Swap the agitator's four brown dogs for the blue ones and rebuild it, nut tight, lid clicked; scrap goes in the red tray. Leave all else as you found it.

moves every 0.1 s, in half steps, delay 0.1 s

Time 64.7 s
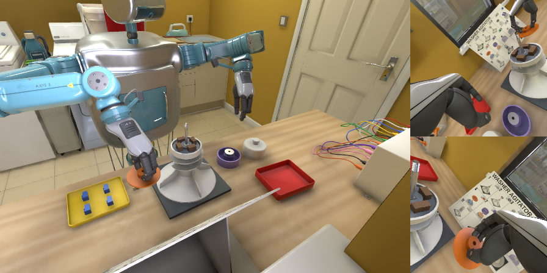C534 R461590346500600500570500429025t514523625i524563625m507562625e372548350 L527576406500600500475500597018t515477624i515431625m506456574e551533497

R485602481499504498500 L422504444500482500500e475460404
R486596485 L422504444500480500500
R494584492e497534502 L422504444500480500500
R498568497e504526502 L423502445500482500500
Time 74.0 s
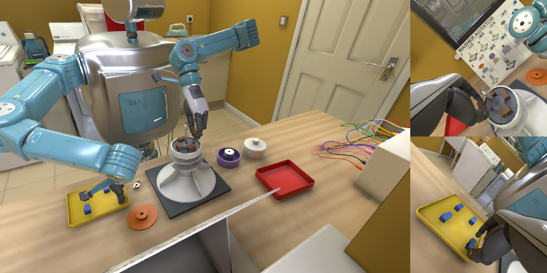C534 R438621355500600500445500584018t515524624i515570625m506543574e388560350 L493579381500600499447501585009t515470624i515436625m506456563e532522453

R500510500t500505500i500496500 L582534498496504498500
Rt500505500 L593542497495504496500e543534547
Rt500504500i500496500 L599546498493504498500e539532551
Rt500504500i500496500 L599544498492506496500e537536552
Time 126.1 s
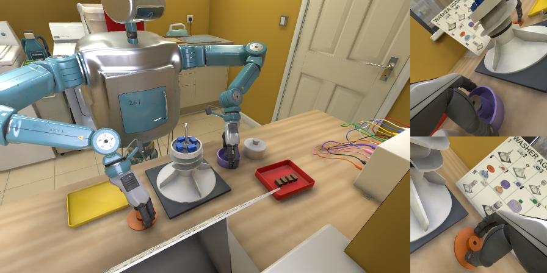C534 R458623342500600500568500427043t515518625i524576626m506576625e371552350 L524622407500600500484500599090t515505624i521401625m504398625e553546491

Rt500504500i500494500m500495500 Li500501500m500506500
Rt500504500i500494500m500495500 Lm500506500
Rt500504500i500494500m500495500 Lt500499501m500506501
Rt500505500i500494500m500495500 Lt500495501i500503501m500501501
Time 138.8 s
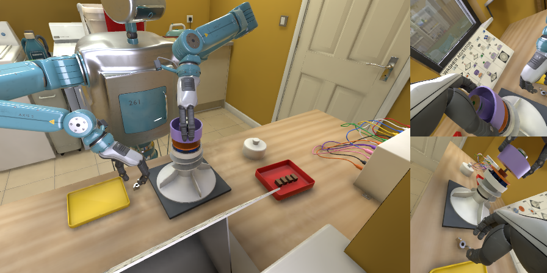C534 R446615367500600500599500488032t515523624i524570625m507570626e353547354 L485573378500600500483500599084t516504624i521404625m504404625e528511457

L500512500e497498500
L500516500
L500514500
L501510502
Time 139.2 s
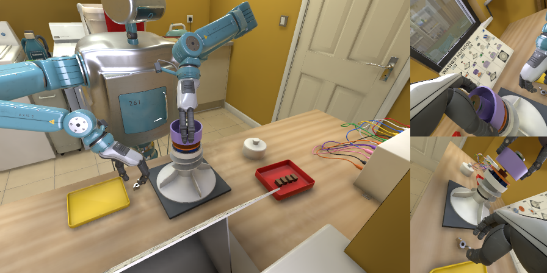C534 R446615367500600500599500488032t515523624i524570625m507570626e353547354 L485575377500600500483500599085t515504624i521404625m504404625e528511457

hold
hold
hold
R500510507 L502504499
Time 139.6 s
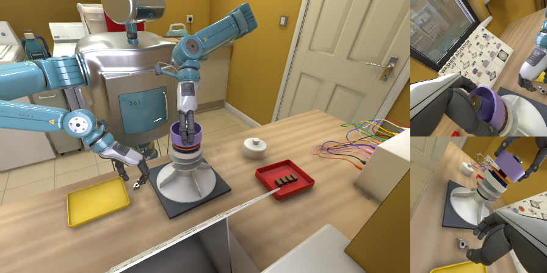C534 R446614367500600499599500488032t515523624i524570625m507570626e353547354 L485576378500600500484500599084t515504624i521404625m504404625e528512457

R501520514 L502510499
R502532513 L500514500
R503538510 L501512502
R502536506
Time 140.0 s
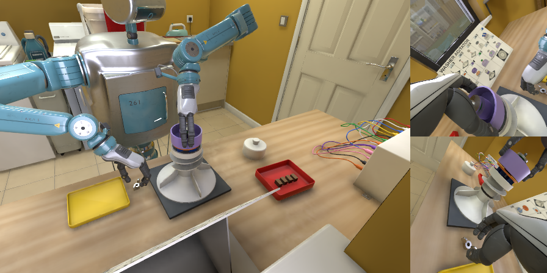C534 R446620369500600500599500488032t515523624i524570625m507570626e354549354 L485578377500600500483500599085t515504624i521404625m504404625e528512456

R500526503 L500502500
R500514500
R500506500
hold
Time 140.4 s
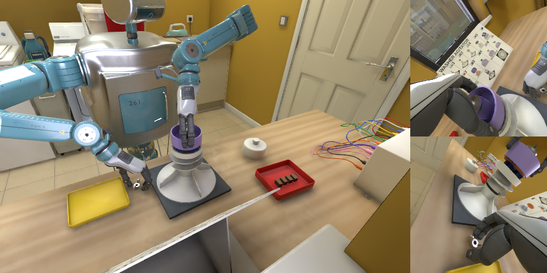C534 R446624369500600500599500488032t515523624i524570625m507570626e356552353 L485579377500600500483500599085t515504624i521404625m504404625e528513456

Rt500503500i500498500m500497499
Rt500505500i500496500m500494500
hold
Rt500504500i500496500m500495500
Rt500504500i500496500m500495500
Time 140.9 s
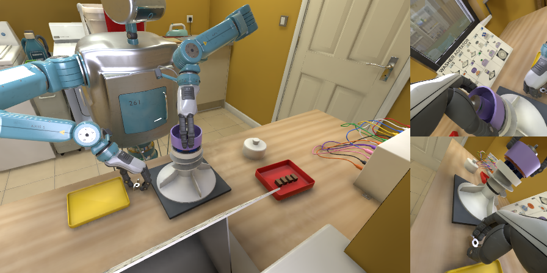C534 R446624370500600500599500488024t516527624i524566625m507566625e356552353 L485579377500600500484500599085t515504624i521404625m504404625e528513456

Ri500496500m500495500
Rt499504500i500496500m500495500
Rt499504500i500496500m500495500
Rt500504500i500496500m500494500
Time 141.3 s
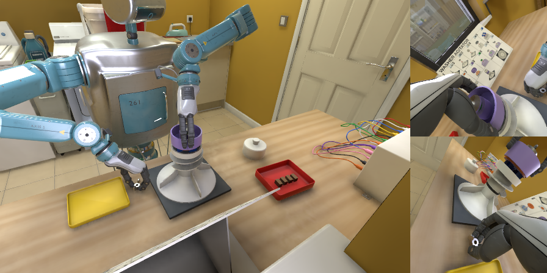C534 R446624369500600500599500488015t515531624i524562625m507560626e356552353 L485579377500600500484500599085t515504624i521404625m504404625e528513456

Rt500499500i500496500m500500499
Ri500496500
Rt500505499i499500500m500497499
Rt501511497i499499499m499494498
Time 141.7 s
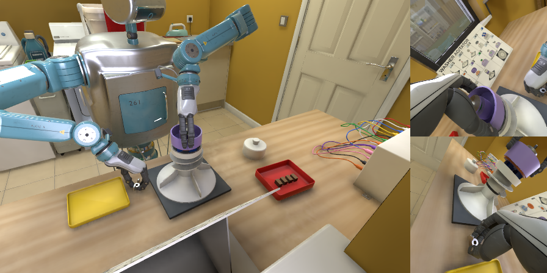C534 R446624369500600500599500488014t515530625i524558625m507559625e356552353 L485579377500600500484500599085t515504624i521404625m504404625e528513456

Rt501509498i499500499m499495499
Rt500509498i500498499
Ri500497499m500495498
hold
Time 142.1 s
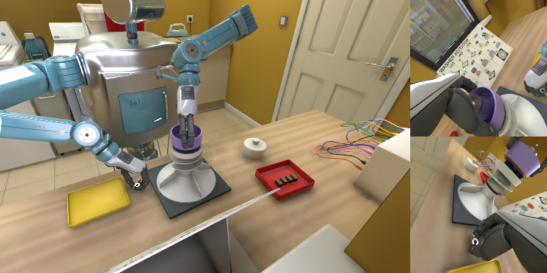C534 R446624369500600500599500488011t516533624i524560625m506557625e356552353 L485579377500600500484500599085t515504624i521404625m504404625e528513456

Ri499496499
hold
Lt499491501i499507501m500503500
Rt500509497 Lt500497500i500502500m500501500
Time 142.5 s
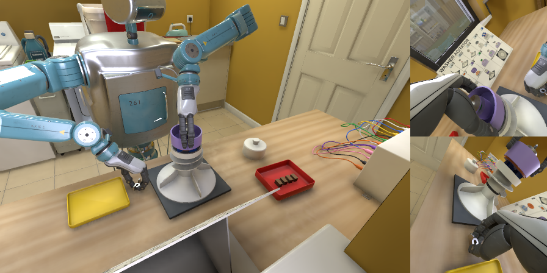C534 R446624369500600500599500488011t516533625i524559625m506557625e356552353 L485579377500600500484500599085t515504624i521404625m504404625e528513456

Lt500501500i500499500m500499500
L501502502t500501500i500499500m500499500
Rt499508498 Lt500502500i500498500m500498500
Lt500502500i500498500m500497500
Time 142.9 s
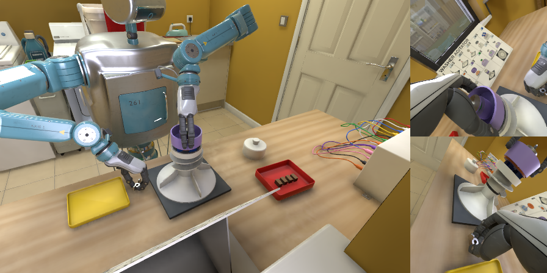C534 R446624369500600500599500488010t516533624i524559625m506557625e356552353 L485579378500600500484500599089t515506624i521402625m504403625e528513456

Lt500505500i500497501m500494500
Lt500506499i500492499m500492500
Li500494499
Li500496499
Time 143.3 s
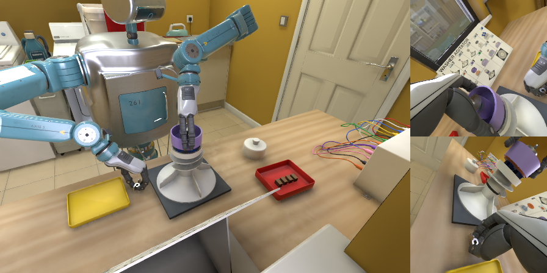C534 R446624369500600500599500488011t515533624i524559625m506557625e356552353 L485579378500600500484500599096t515511623i521395625m504396625e528513456

Li500499500
Rt500509498m500494498
hold
Rt500510497
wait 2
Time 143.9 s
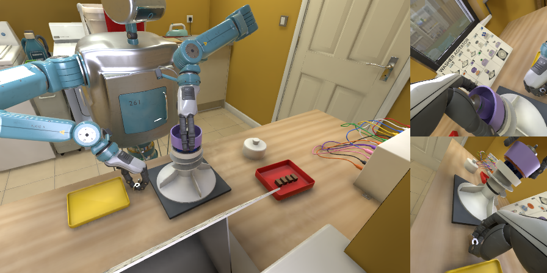C534 R446624369500600499599500488010t515533625i524559625m507557626e356552353 L485579378500600500484500599096t515512623i521394624m504394625e528513456

R500498500i499496499m499494497 L500498500
R500488500t500510497e500486500 L500490500
R500474500 L500478500
R500452500 L502458499
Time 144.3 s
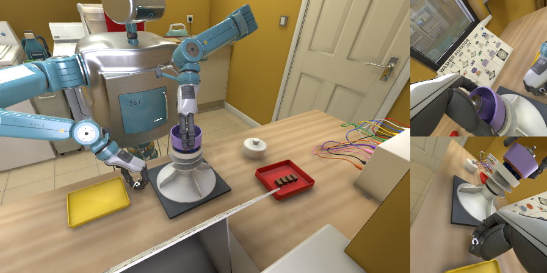C534 R446623369500600499599500488010t515533624i523559625m506557625e356551353 L485577378500600501484499599096t515512623i521394624m504394625e528513456

R500430500 L504446502
R500412500501502502500 L518450511
R500402500501504502500 L535462523e519488541
R501396502500504500500 L558478536e534498557
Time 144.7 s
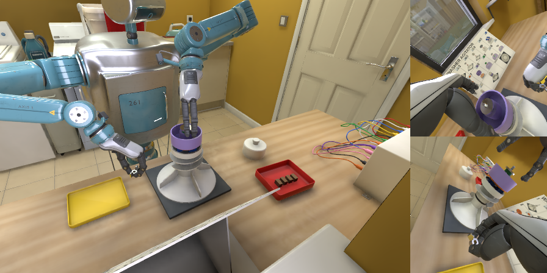C534 R446607369500600500599500487010t515533624i523559625m506557625e353545354 L488567379500600500484500599096t515513623i521394624m504394625e529510460

R501392502500504500500 L573490547e546514568
R506392501500504500500 L584496551e549520578
R511392502500506500500 L587498555e543522580
R526400505500508500500 L585500556e538526579
